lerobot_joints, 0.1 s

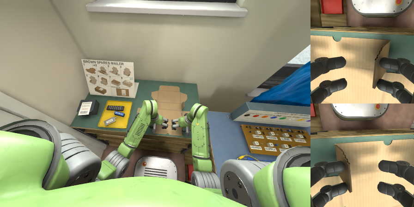R joints -2 -39 58 88 143 136 44, 369 -133 52, 0 23 -97, 0 97 23, 46, tips 18 -31 132, 18 31 131, -18 31 131, -18 -31 131. L joints -25 -23 41 94 142 136 68, 369 6 53, 0 -23 -97, 0 97 -23, 46, tips 18 31 131, 18 -31 131, -18 -31 131, -18 30 131. Torso joints 691. Base. Head 6 57. Camera 101 7 764, 54 5 -84, 10 -99 0
{"right_j1.pos": -1.6, "right_j2.pos": -38.6, "right_j3.pos": 58.4, "right_j4.pos": 87.8, "right_j5.pos": 142.7, "right_j6.pos": 135.8, "right_j7.pos": 44.5, "right_grip.pos": 36, "right_thumb_x.pos": 18.4, "right_thumb_y.pos": -31.2, "right_thumb_z.pos": 131.7, "right_index_x.pos": 18.4, "right_index_y.pos": 30.5, "right_index_z.pos": 130.5, "right_middle_x.pos": -18.4, "right_middle_y.pos": 30.5, "right_middle_z.pos": 130.5, "right_ring_x.pos": -18.4, "right_ring_y.pos": -30.6, "right_ring_z.pos": 130.9, "left_j1.pos": -24.9, "left_j2.pos": -22.6, "left_j3.pos": 41.1, "left_j4.pos": 94.1, "left_j5.pos": 141.6, "left_j6.pos": 135.7, "left_j7.pos": 68.2, "left_grip.pos": 36, "left_thumb_x.pos": 18.4, "left_thumb_y.pos": 31.4, "left_thumb_z.pos": 131.5, "left_index_x.pos": 18.4, "left_index_y.pos": -30.6, "left_index_z.pos": 130.7, "left_middle_x.pos": -18.4, "left_middle_y.pos": -30.6, "left_middle_z.pos": 130.6, "left_ring_x.pos": -18.4, "left_ring_y.pos": 30.5, "left_ring_z.pos": 130.7, "t1.pos": 691.0, "forward.pos": 0.0, "left.pos": 0.0, "turn_left.pos": 0.0, "pan.pos": 5.7, "tilt.pos": 57.2}

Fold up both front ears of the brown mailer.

{"right_j1.pos": -2.1, "right_j2.pos": -37.3, "right_j3.pos": 55.9, "right_j4.pos": 87.8, "right_j5.pos": 145.2, "right_j6.pos": 133.6, "right_j7.pos": 46.6, "right_grip.pos": 37, "right_thumb_x.pos": 18.4, "right_thumb_y.pos": -32.0, "right_thumb_z.pos": 130.6, "right_index_x.pos": 18.4, "right_index_y.pos": 30.8, "right_index_z.pos": 130.6, "right_middle_x.pos": -18.4, "right_middle_y.pos": 30.8, "right_middle_z.pos": 130.6, "right_ring_x.pos": -18.4, "right_ring_y.pos": -31.2, "right_ring_z.pos": 131.0, "left_j1.pos": -24.8, "left_j2.pos": -21.6, "left_j3.pos": 38.3, "left_j4.pos": 94.5, "left_j5.pos": 145.4, "left_j6.pos": 131.9, "left_j7.pos": 70.7, "left_grip.pos": 37, "left_thumb_x.pos": 18.4, "left_thumb_y.pos": 31.0, "left_thumb_z.pos": 131.7, "left_index_x.pos": 18.4, "left_index_y.pos": -30.8, "left_index_z.pos": 130.7, "left_middle_x.pos": -18.4, "left_middle_y.pos": -30.8, "left_middle_z.pos": 130.7, "left_ring_x.pos": -18.4, "left_ring_y.pos": 30.7, "left_ring_z.pos": 130.8, "t1.pos": 690.9, "forward.pos": 0.0, "left.pos": 0.0, "turn_left.pos": 0.0, "pan.pos": 5.7, "tilt.pos": 57.2}
